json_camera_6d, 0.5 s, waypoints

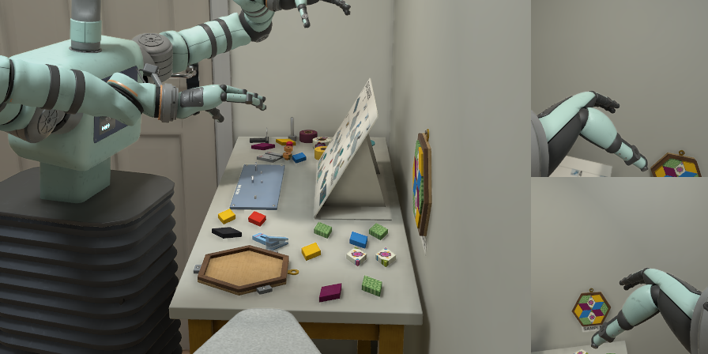R -46 -117 1354, 67 27 69, 74 -24 -63, 81, tips 13 -10 103, 18 89 104, 3 90 105. L 129 -342 1641, 49 70 -52, -87 40 -29, 81, tips 13 10 103, 18 -89 104, 3 -89 105. Base. Camera 705, -2 -94 -34
{"right": {"position": [-0.046, -0.117, 1.354], "rotation": [0.002, -0.933, 0.359, 0.740, -0.240, -0.628], "gripper": 0.081, "thumb": [0.013, -0.010, 0.103], "index": [0.018, 0.089, 0.104], "middle": [0.003, 0.090, 0.105]}, "left": {"position": [0.129, -0.342, 1.641], "rotation": [-0.004, -0.592, -0.806, -0.872, 0.397, -0.288], "gripper": 0.081, "thumb": [0.013, 0.010, 0.103], "index": [0.018, -0.089, 0.104], "middle": [0.003, -0.089, 0.105]}, "base": [0.000, 0.000, 0.000]}

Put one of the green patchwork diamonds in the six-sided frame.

{"right": {"position": [-0.049, -0.111, 1.344], "rotation": [0.000, -0.937, 0.349, 0.739, -0.235, -0.631], "gripper": 0.081, "thumb": [0.013, -0.010, 0.103], "index": [0.018, 0.089, 0.104], "middle": [0.003, 0.090, 0.105]}, "left": {"position": [0.126, -0.339, 1.629], "rotation": [-0.005, -0.585, -0.811, -0.871, 0.401, -0.284], "gripper": 0.081, "thumb": [0.013, 0.010, 0.103], "index": [0.018, -0.089, 0.104], "middle": [0.003, -0.089, 0.105]}, "base": [0.024, -0.115, 0.192]}
